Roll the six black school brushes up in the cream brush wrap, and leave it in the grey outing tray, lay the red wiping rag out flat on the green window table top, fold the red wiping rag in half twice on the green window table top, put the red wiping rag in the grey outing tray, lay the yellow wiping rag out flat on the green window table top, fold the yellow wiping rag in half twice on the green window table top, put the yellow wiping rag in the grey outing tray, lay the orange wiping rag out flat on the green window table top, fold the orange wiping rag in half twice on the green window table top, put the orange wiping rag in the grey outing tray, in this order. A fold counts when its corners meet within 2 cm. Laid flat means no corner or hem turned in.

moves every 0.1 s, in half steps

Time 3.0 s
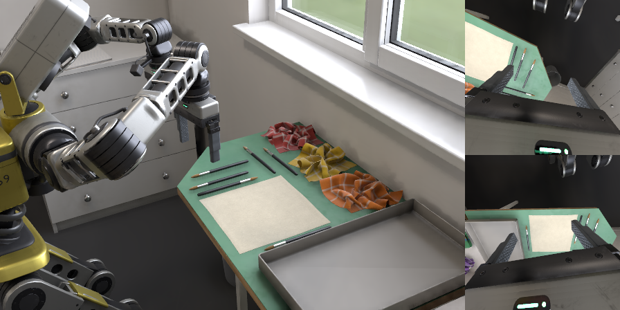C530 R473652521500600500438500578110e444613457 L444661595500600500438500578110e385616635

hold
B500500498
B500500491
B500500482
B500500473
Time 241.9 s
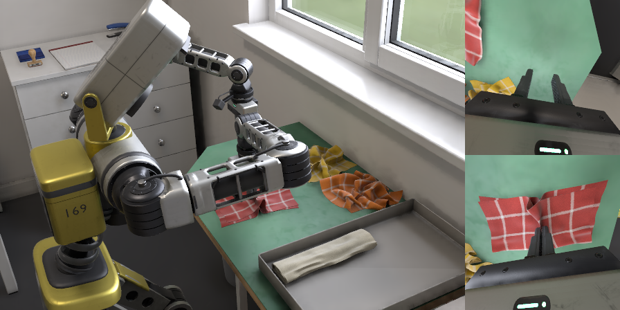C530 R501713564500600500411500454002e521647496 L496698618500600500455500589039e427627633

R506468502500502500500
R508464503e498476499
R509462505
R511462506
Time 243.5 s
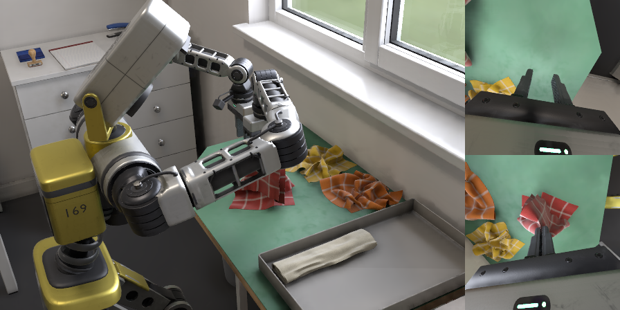C530 R512687569500600500410500456002e518635497 L496698618500600500455500589039e427627633

Re497492501
hold
R498500499
hold
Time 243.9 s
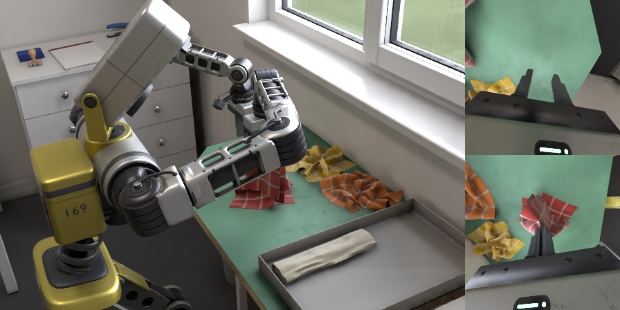C530 R512687569500600500410500456002e518634497 L496698618500600500455500589039e427627633

hold
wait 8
L490500499500496500500
L480500497500492500500
L470498496500490500500
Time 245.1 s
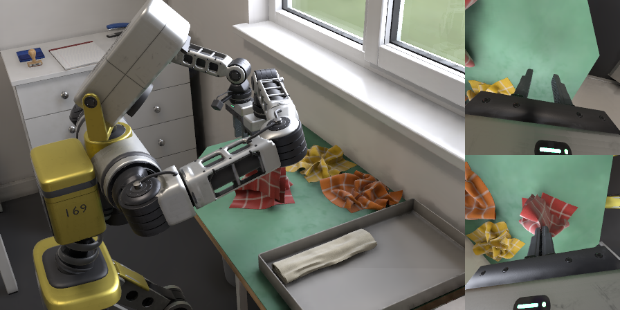C530 R512687569500600500410500456002e518634497 L494698618500600500453500588039e425627634

L466496495500488500500
R497500508 L460496493500484500500
R492502516 L456498491500484500500
R487504525 L452498492500482500500e457514515
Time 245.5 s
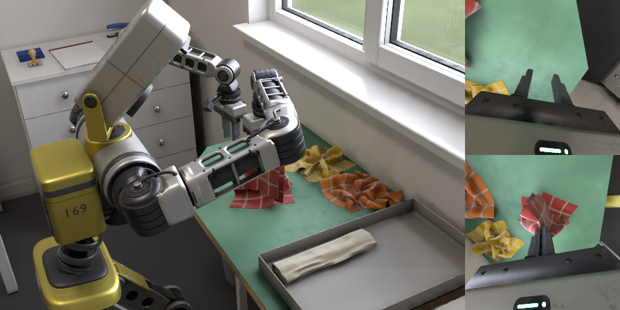C530 R511687571500600500410500456002e517634499 L485698616501600501444500583039e418627636

R486508529 L449496493499482502500
R485512531 L448496493499482502500
R485516533 L450496491500482500500
R484522535 L452496492500482500500
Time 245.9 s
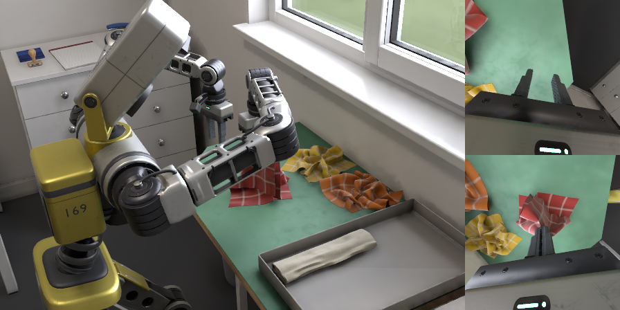C530 R508689577500600500410500456002e514636506 L475697615501600501433500574039e408630639

R484526535 L454498493499482502500
R485532533 L458498494499484502500
R486536529 L461498495500486500500
R487538527 L468496495500488500500
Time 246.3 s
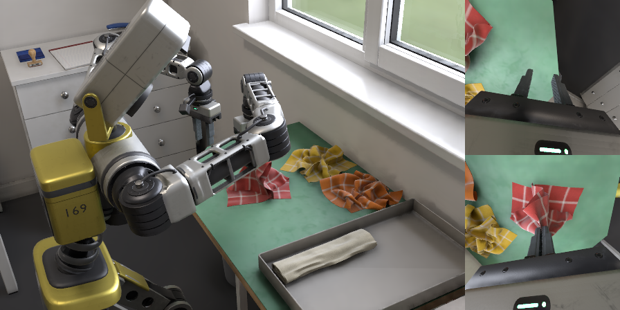C530 R505696584500600500410500456002e511640512 L466696613500600501425500566039e399632640

R487538525 L476498496500490500500
R490536522e485512518 L486500497
R492536518
R492532516
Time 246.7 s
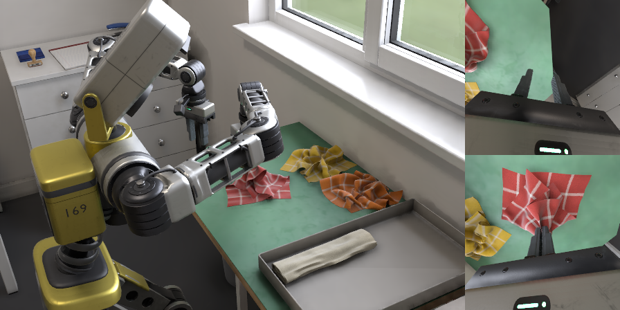C530 R502704589500600500410500456002e507644517 L462696613500600501422500562039e395634640

R494532513
R494526511
R496520507
R499512504
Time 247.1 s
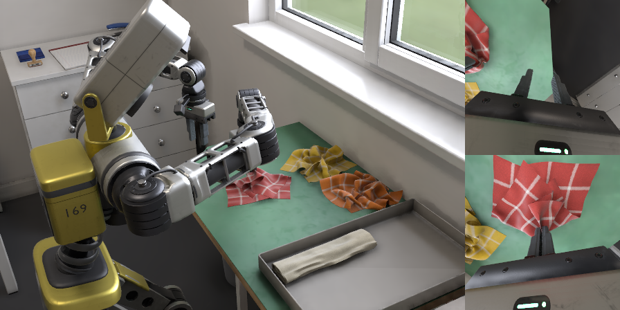C530 R501709591500600500410500456002e506647520 L462696613500600501422500562039e396634640

hold
hold
hold
R500506500
R500512500500500500538
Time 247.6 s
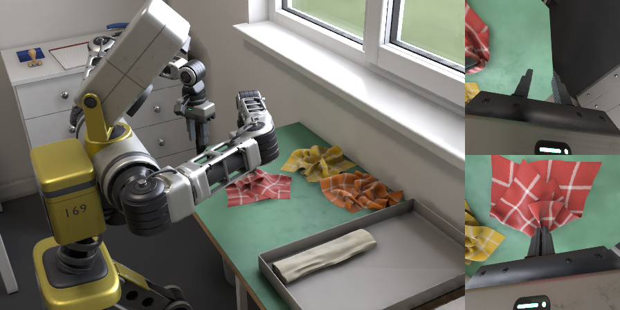C530 R501710591500600500410500456002e505648520 L462696613500600501422500562039e396634640

R500510500
hold
hold
hold
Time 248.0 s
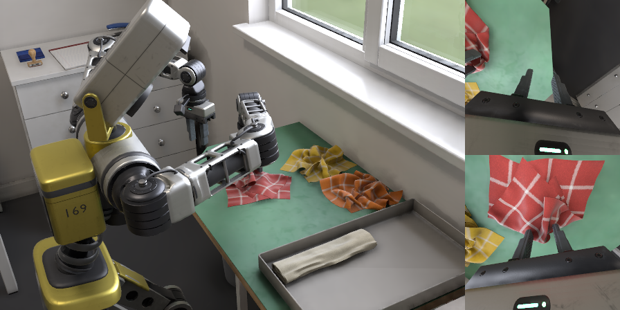C530 R501712591500600500410500456040e505649520 L462696613500600501422500562039e396633640

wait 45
R500498500500502500500
R500488500500508500500
R503476499500514500500
R508466496500516500500
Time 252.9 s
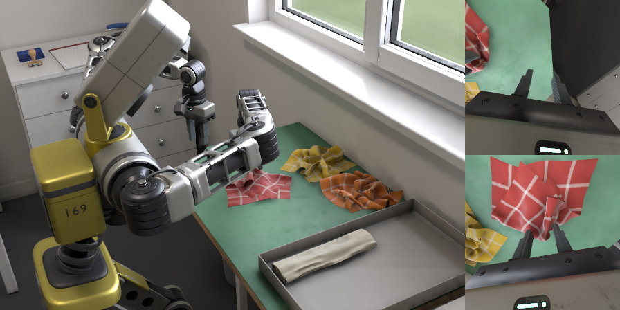C530 R501708591500600500408500462040e506647520 L462696613500600501422500562039e396634640

R511462493500516500500
R519460487500518500500
R527460482500518500500 L501498498500498500500
R537466477500518500500 L502496488500490500500
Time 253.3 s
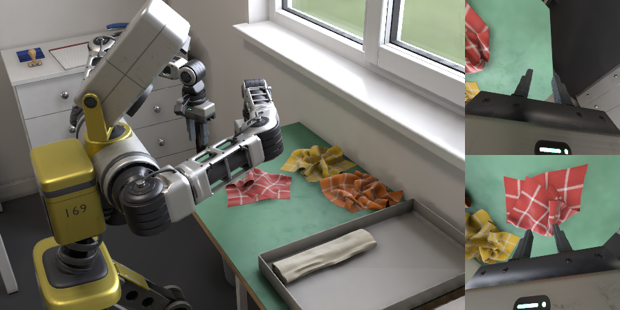C530 R506700588500600500403500474040e508643517 L462696612500600501421500561039e396633640

R543472472500516500500e520482473 L504496476500484500500
R549482468499516502500e520486471 L507494467500480500500
R552492465500518500500e522490465 L510494459500478500500
R552504465500518500500 L512494453500478500500
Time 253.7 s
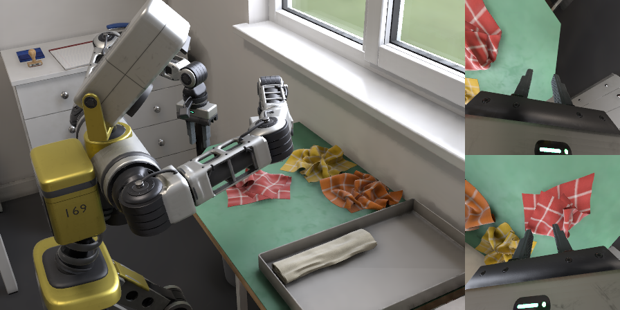C530 R517697581500600500401500487040e512640510 L464695605500600501413500549039e400630639

R550510464500516500500 L515496450498478499500
R545518467500516500500 L518498447498480499500
R539524471500518500500 L522500442500480500500
R532528475500518500500 L525502439500478500500
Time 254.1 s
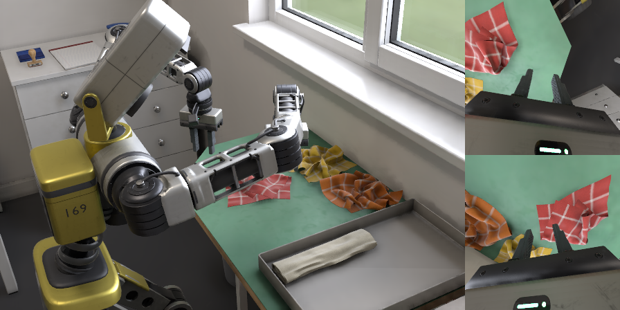C530 R526701575500600500400500499040e517642504 L468694593500600501406500535039e411625637

R527528477498518499500 L529504440500478500500
R521526482498516499500 L531506441498478499500
R515522488500516500500 L533510440498480499500e568480468
R507514492 L536514443500480500500e572484463
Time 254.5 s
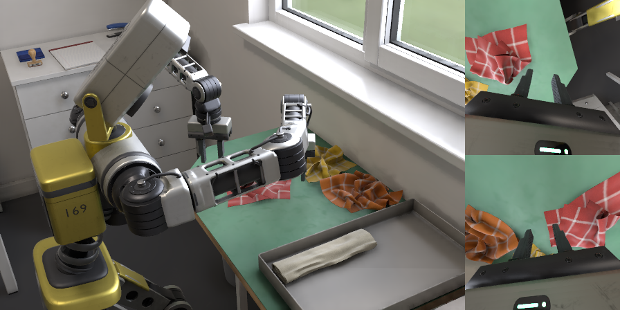C530 R530706571500600500401500511040e518645501 L475696580500600501402500519039e425621631

L536518445500478500500e568488462
L536522449498478499500
L534526455498478499500
L532530462500480500500
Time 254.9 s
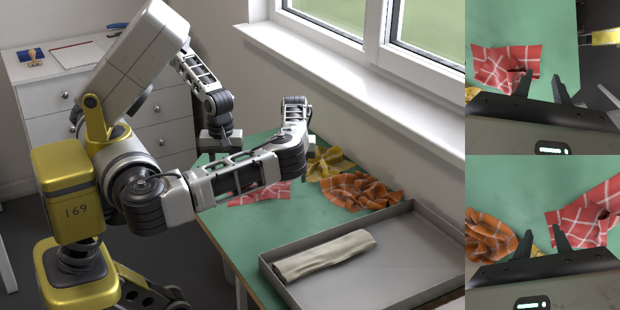C530 R530706571500600500401500511040e519645500 L483701570500600500400499503039e440620623

L531532470501480498500
L527532477501478498500
L522534484498478499500
L515532493498480499500
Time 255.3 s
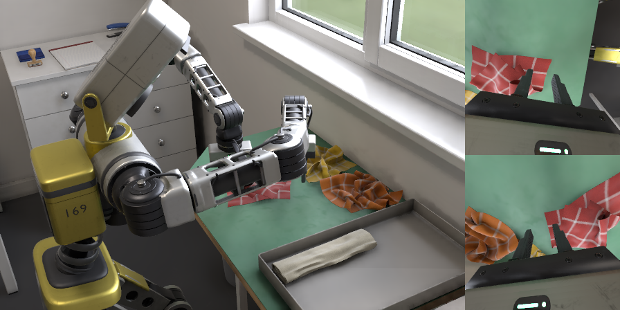C530 R530706571500600500401500511040e519645500 L488708566500600500401500487039e448623618

L511528498501480498500
L507516498
L503506499500496500500
L500500500
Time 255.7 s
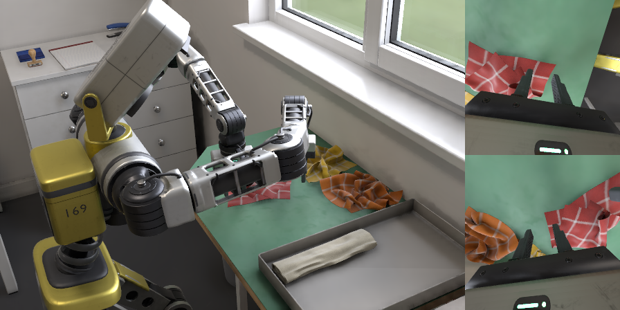C530 R530706571500600500401500511040e519645500 L489711565500600501402500480039e450625617

hold
L500500500
L502510501
L504520501e508504496
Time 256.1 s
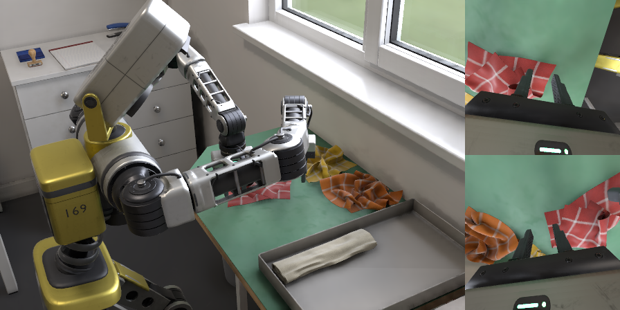C530 R530706571500600500401500511040e519645500 L489713565500600500402500480039e450625617

L504526501
L501524503
L501520503
L502512501
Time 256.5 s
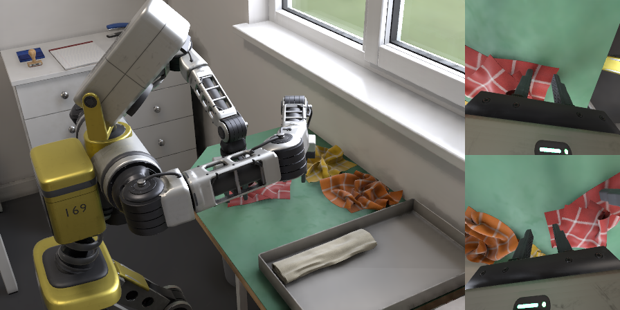C530 R530706571500600500401500511040e519645500 L490717566500600500402500480039e452627616

L500510500
L500508500
L500506500
L500504500500500500495
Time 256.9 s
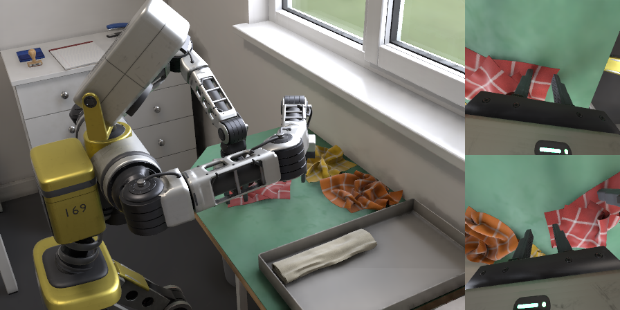C530 R530706571500600500401500511040e519645500 L490718566500600500402500480039e453628616

L497504501
L494504500500500500494
L492504499
L492504499500500500494
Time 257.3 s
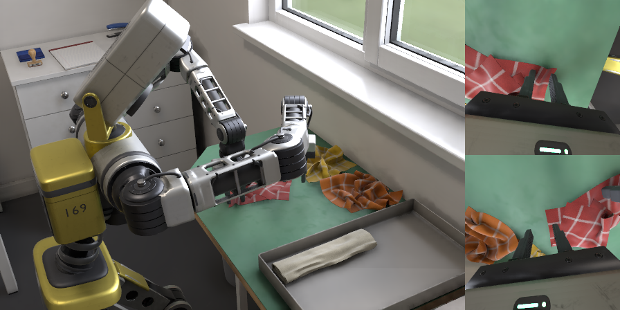C530 R530706571500600500401500511040e519645500 L489718565500600500402500480023e452628616

L492504499
L492504499500500500495
L492504499
L492504499499500502494
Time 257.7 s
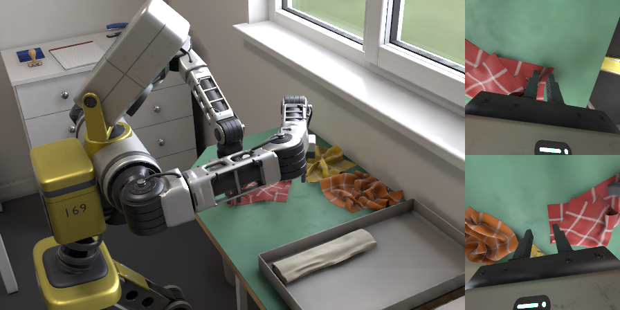C530 R530706571500600500401500511040e519645500 L488718565501600500402501480012e452627617

L492504499
L492504499
hold
hold
hold
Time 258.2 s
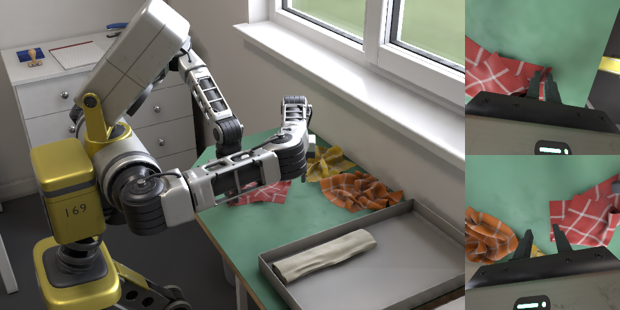C530 R530706571500600500401500511040e519645500 L487718565500600500402500480011e452627617

L498504499500500500494
L498504499500500500494
hold
hold
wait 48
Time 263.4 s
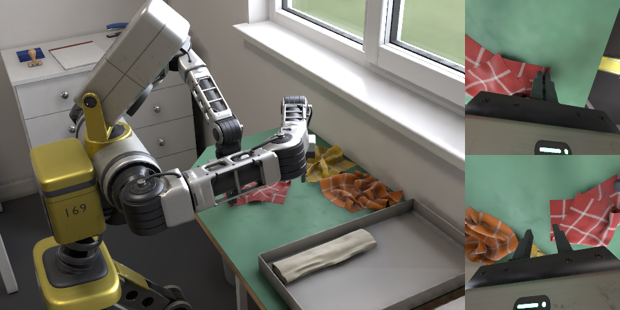C530 R530706571500600500401500511040e519645500 L487718565501600500402501480003e452627617

L494504498
L491502497502502501500
L487500495502504501500
L485498495500506500500
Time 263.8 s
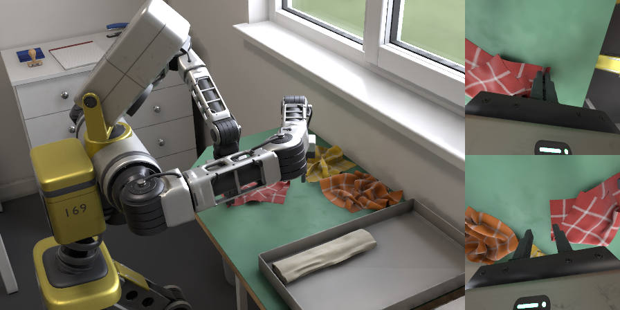C530 R530706571500600500401500511040e519645500 L485718564500600501402501482003e452627617

L483494494499506502500
L481492494500506500500
L482494492500506500500
L482494492500506500500
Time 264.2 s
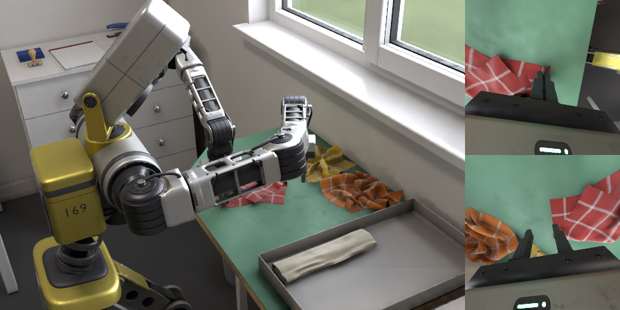C530 R530706571500600500401500511040e519645500 L481717563500600500401500486003e451626617

L486494493
L487494495500504500500
L491496497
hold
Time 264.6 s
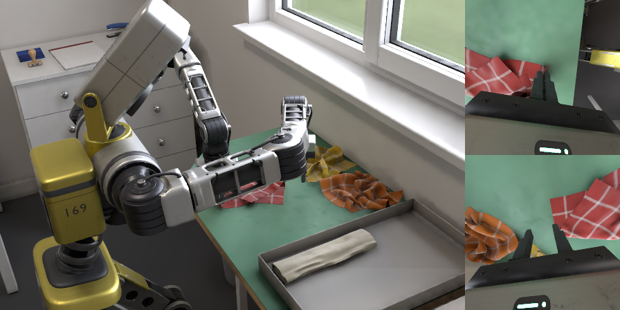C530 R530706571500600500401500511040e519645500 L479716562500600501401500488003e450625617

hold
hold
R493502496
R484504492
R479504488
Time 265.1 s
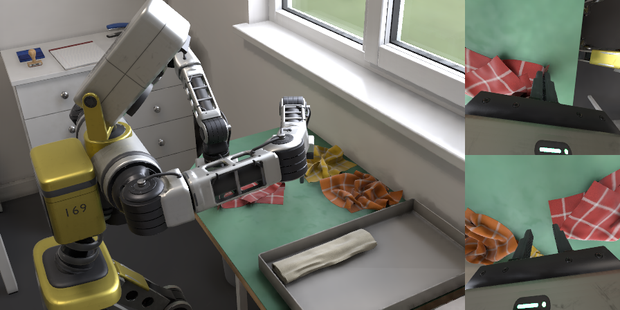C530 R528707570500600500401500511040e519645499 L479716562500600501401500488003e450625617

R475506485e506490483
R472510484 Le499494496
R467516485
R469520485
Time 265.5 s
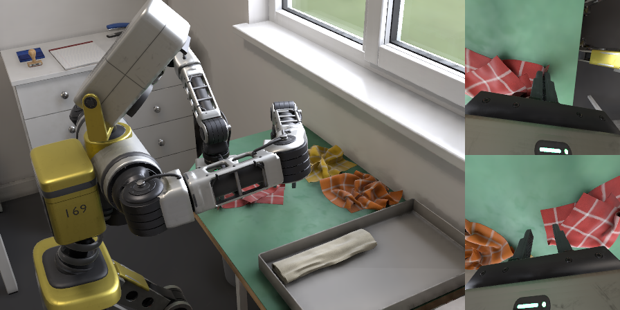C530 R522709567500600500401500511040e520644496 L479716562500600500401500488003e450624617

R471524486
R476526490
R482526492
R487524495
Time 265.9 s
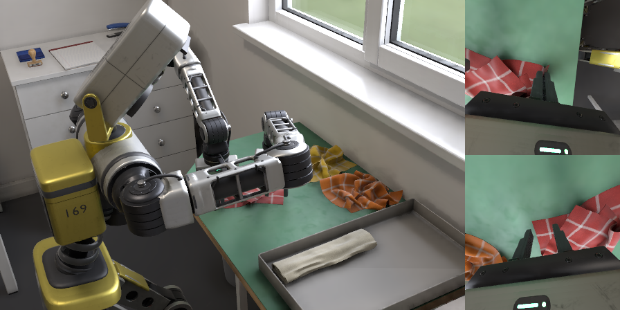C530 R517714565500600500401500511040e521646494 L479716562500600500401500488003e450624617

R492520499
R496516501
R498512499
R501510498
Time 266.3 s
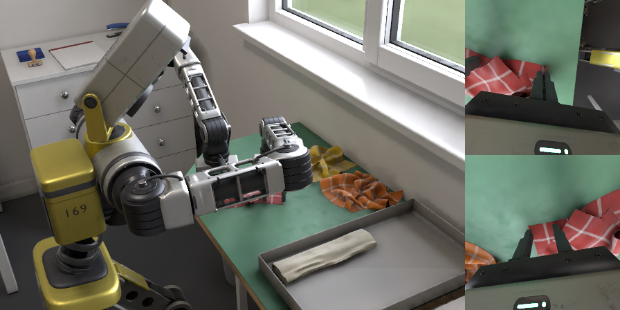C530 R516718565500600500401500511040e521648494 L479716562500600500401500488003e450624617

R500508500
R500506500500500500497
R500506500500500500492
R503506499
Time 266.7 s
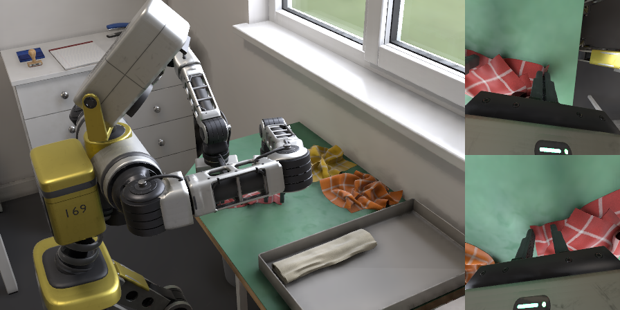C530 R516718565500600500401500511032e521649494 L479716562500600501401500488003e450624617

R507506498500500500495
R509506499
R509506499500500500495
R507506498
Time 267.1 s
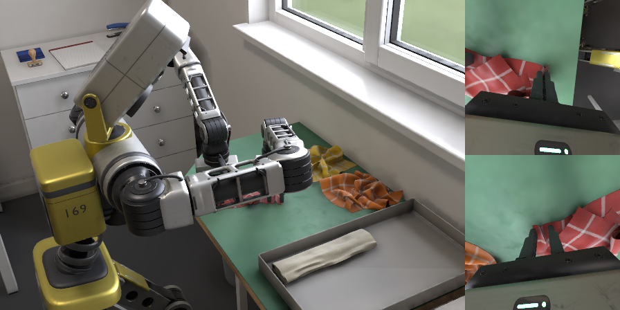C530 R517718565500600500401500511023e522649494 L479716562500600501401500488003e450624617

R507506498498500499494
R509506499
R509506499500500500495
R508506496
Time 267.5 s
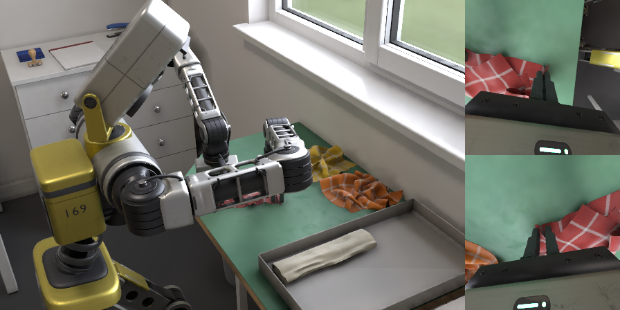C530 R518718565500600500401500511012e522649494 L479716562500600500401500488003e450624617

R508506496
hold
hold
R503506499498500499494
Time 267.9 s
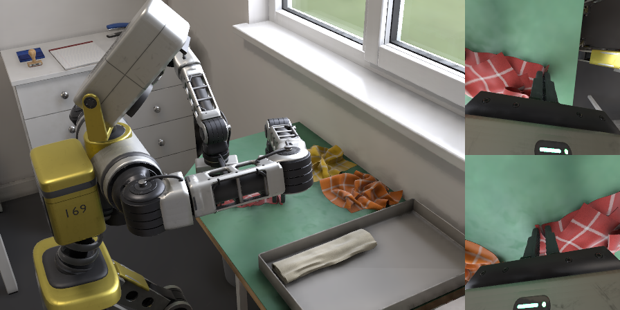C530 R519718564500600500401500511012e522649493 L479716562500600501401500488003e450624617

R503506499498500499494
hold
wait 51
R501504498 L500498500500502500500
R501500498500502500500 L501494503
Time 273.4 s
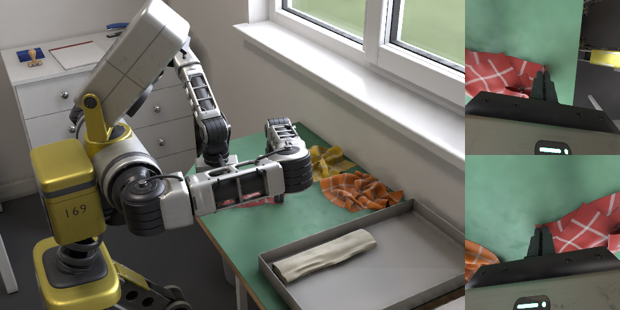C530 R519718564500600500401500511003e522649494 L479715562500600501401500489003e450624617

R501492496500504500500 L501488504500506500500
R500484494500506500495 L501482504500508500500
R500474494500508500500 L500478506500510500500
R501470492500510500500 L499474508500512500500
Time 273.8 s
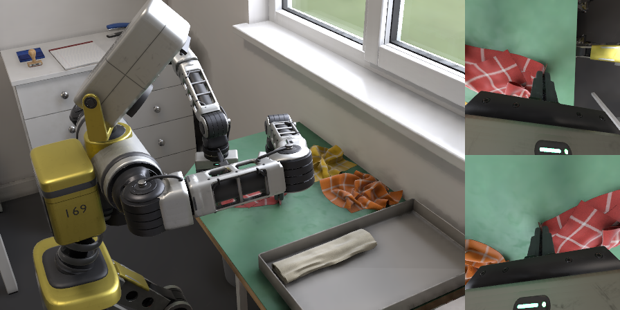C530 R519714563500600500401500516002e522647492 L479711563500600501400500495003e448622618

R499466491500512500500e501474490 L501468511500514500500
R498462489500514500500 L501462511499516502500
R498458487500516500500 L502460511499520502500
R500454487500518500500 L504458512500520500500
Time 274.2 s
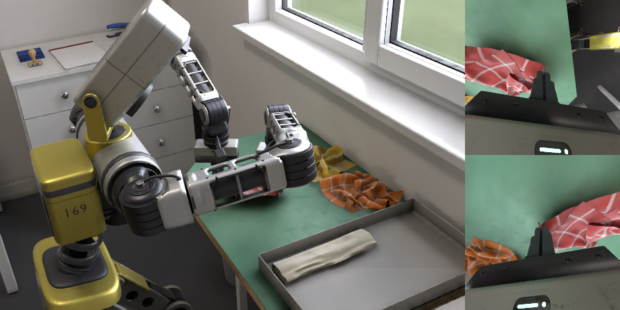C530 R519706560500600500404500527002e523642489 L479703565500600500400500508003e443620621

R500450487500518500500 L507454515500522500500
R503448486500518500500 L511450517500522500500
R507448486500520500500 L515448518500524500500
R509444486499520502500 L519448517502524501500
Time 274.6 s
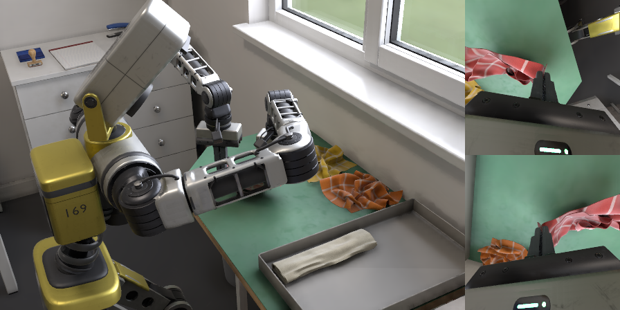C530 R520695558500600500408500540002e523637486 L482692569500600500403500525003e438618623

R510442489499522502500e495466490 L523446519502526501500e487486500
R515442488498522499500 L527444520500526500500e488486498
R515442488498522499500 L529444520500526500500e492490499
R517442489500522500500 L533446522500528500500e499492497
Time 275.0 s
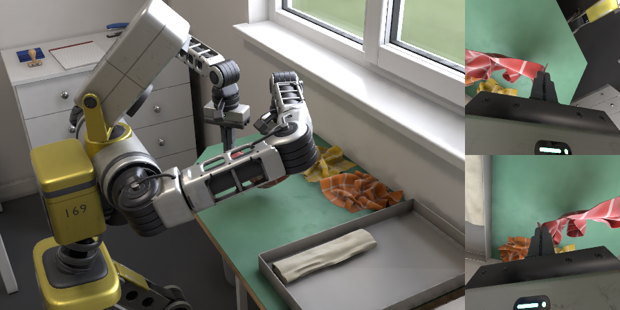C530 R523682555500600500416500554002e521630483 L487680573500600500410500543003e436615623

R518442489500522500500 L535446520500528500500
R518444489500522500500 L536446519500528500500
R518446491500522500500 L538446519502526501500
R518446491500522500500 L540448518502526501500
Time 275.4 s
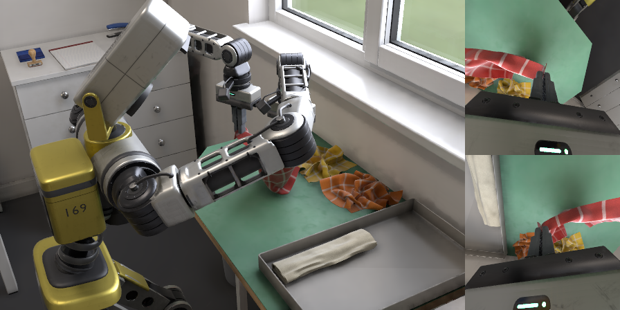C530 R527670553500600500426500567002e520625482 L495669578500600500420500560003e437614621

R517448493500522500500 L540452518500526500500
R517450493500522500500 L540454518500526500500
R517454493500520500500 L541456516500524500500
R516458495500518500500 L542460514500524500500
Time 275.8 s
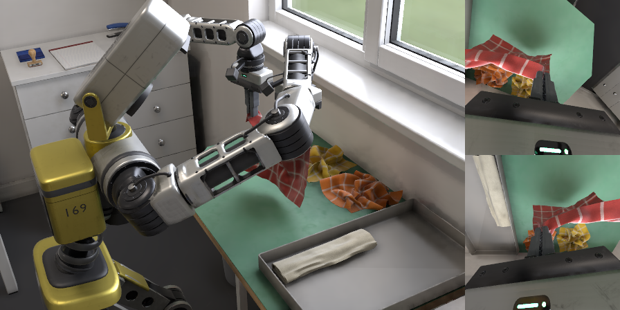C530 R530660551499600500437500578002e518621482 L504659581500600500433500574003e442613618

R516462497498518499500 L539464515501522498500
R516466497499518497500 L537468515501520498500
R516470497501516498500 L536472512500518500500
R514474496500514500500e490484505 L533478509502518501500e520494471
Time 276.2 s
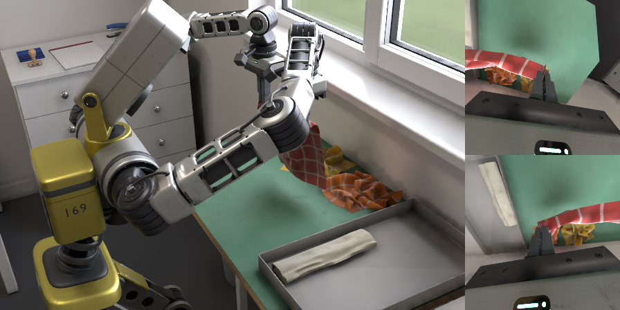C530 R534652551500600500447500585002e517618483 L512652584500600500445500583003e447613613

R513482498500512500500 L531482508502516501500
R511486499500512500500 L527486509501514498500
R511494499500510500500 L521494507500510500500
R508498501500508500500 L517498506500508500500
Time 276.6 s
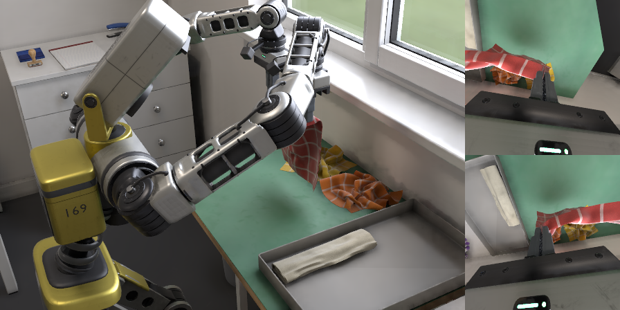C530 R536650551500600500454500589002e515616485 L517650586499600500453500588003e451613608

L514498503501506498500
R502500501500502500500 L508500503501504498500
R500500500500502500500 L504500501
hold
